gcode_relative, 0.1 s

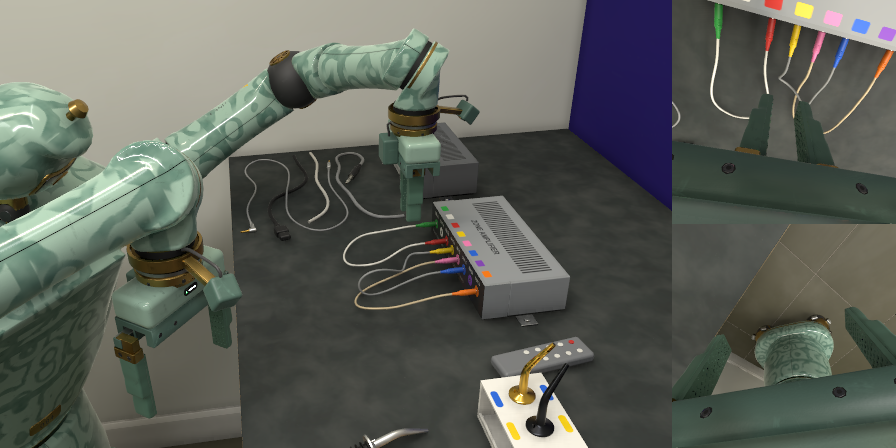R 554 -59 101, 0 0 -100, 0 -100 0, 110. L 622 357 112, 0 0 -100, 62 -78 0, 22. Camera 975 -460 574, -44 76 -48, 87 49 -3

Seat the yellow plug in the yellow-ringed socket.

M2
